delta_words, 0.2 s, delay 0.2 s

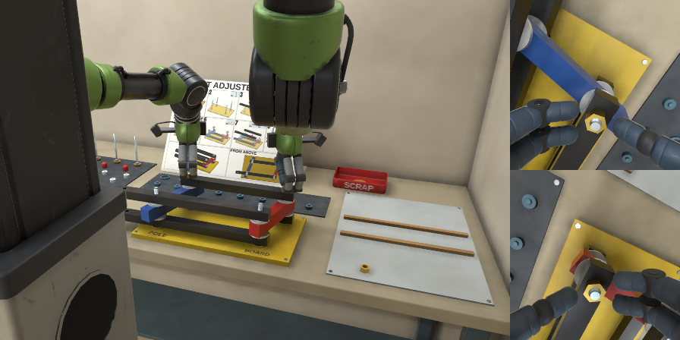R 80 400 875, 1 100 -7, 23 -7 -97, 28, tips 0 -23 129, 12 23 130, -12 22 131. L -151 400 944, 0 100 -7, -10 7 99, 28, tips 0 23 129, 12 -21 130, -12 -22 131. Base. Camera 496, 1 38 93, 100 -2 0

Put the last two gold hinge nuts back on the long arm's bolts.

R right 1 up 17 ccw 28 close 1t500501500i500499500m500501500 L up 16 ccw 28 close 1t500500500i500500500m500500500 B500500500
